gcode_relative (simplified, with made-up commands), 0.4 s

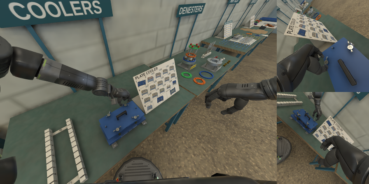R 266 -332 311, 0 0 -100, 69 72 0, 36, tips 15 21 124, 23 72 125, 6 72 125, -10 40 66, -21 39 60. L 447 65 131, 0 0 -100, -56 83 0, 18, tips 15 -24 124, 15 -70 125, 6 -43 74, -10 -40 66, -21 -40 59. Base. Head -3 46. Camera 71 -8 626, 69 -3 -72, -5 -100 0

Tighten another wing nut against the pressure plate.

T1 G91 G1 X0.4 Y1.9 Z0.4 A0.0 B0.0 C0.0 S36.1
T2 G91 G1 X3.4 Y0.5 Z-17.4 A0.1 B-0.2 C1.6 S18.4
